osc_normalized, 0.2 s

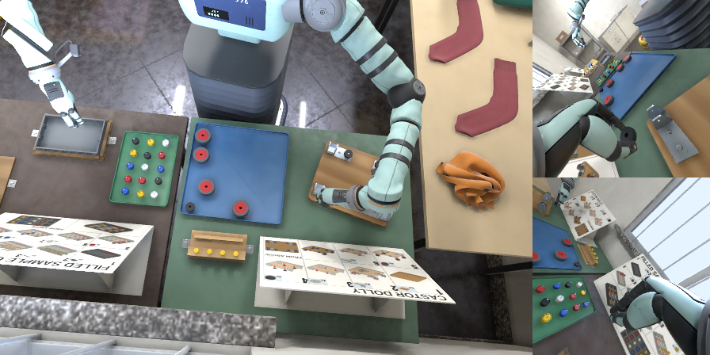R 470 -299 219, 14 10 -98, 81 57 18, 0, tips 12 34 104, 18 42 105, 4 41 105. L 484 368 89, 0 -1 -100, -8 100 -1, 11, tips 14 -23 104, 12 -56 105, 5 -37 53. Base. Camera 794 206 1065, -33 -2 -94, -22 97 6

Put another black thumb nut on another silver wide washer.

[0.000, 0.002, 0.000, 0.000, 0.000, 0.000, 1.00, 0.000, 0.000, 0.000, 0.000, 0.000, 0.000, 0.000, 0.000, 0.000, -0.070, 0.274, 0.000, 0.004, 0.003, 0.039, 1.00, 0.000, 0.000, 0.000, 0.000, 0.000, 0.000, 0.000, 0.000, 0.000, 0.000, 0.000, 0.000]
